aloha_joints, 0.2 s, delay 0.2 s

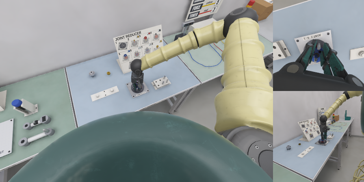R joints 93 38 54 116 75 58 -81, 597 -122 74, 0 0 -100, 29 96 0, 23. Torso joints 840. Base. Head -12 60. Camera 117 -15 852, 50 -10 -86, -21 -98 0
[1.618, 0.655, 0.940, 2.018, 1.314, 1.019, -1.417, 0.21, 0.840, 0.000, 0.000, 0.000, -0.207, 1.039]

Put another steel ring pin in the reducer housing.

[1.681, 0.713, 0.934, 2.052, 1.369, 1.042, -1.507, 0.21, 0.838, 0.000, 0.000, 0.000, -0.208, 1.038]
